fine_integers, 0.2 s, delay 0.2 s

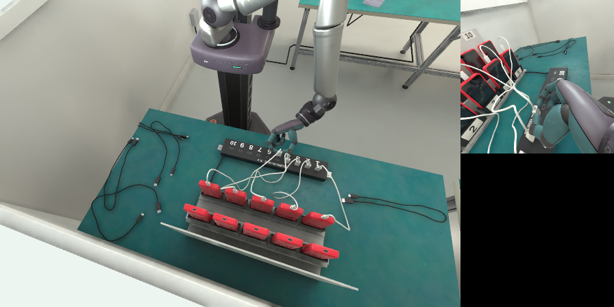R 389 308 69, 79 5 -61, 5 -100 -1, 4, tips 17 33 106, 20 59 109, 7 45 62, -10 43 55, -22 42 50. Base. Camera 755 275 754, -42 -18 -89, -29 96 -6
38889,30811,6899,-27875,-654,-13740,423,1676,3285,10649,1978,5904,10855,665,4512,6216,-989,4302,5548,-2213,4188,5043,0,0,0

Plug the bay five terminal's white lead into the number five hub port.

39361,30835,5710,-28002,-157,-13312,0,1749,3806,10247,2059,4927,10275,663,4514,6208,-998,4318,5528,-2182,4189,5039,2,1,0
